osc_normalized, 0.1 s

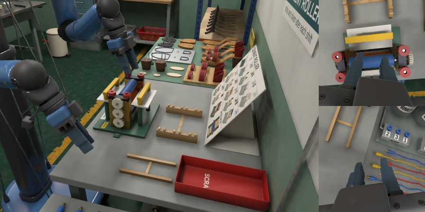R 446 -320 1006, 57 0 -82, 41 -87 28, 33. L 447 43 1069, 33 0 -94, -28 -95 -10, 33. Base. Camera 745 -787 1467, -18 82 -54, 97 24 3

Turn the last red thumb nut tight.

[0.000, 0.000, 0.000, 0.000, 0.000, 0.000, 0.30, -0.069, -0.106, -0.060, -0.022, 0.072, 0.106, 0.30, 0.000, 0.000, 0.000]
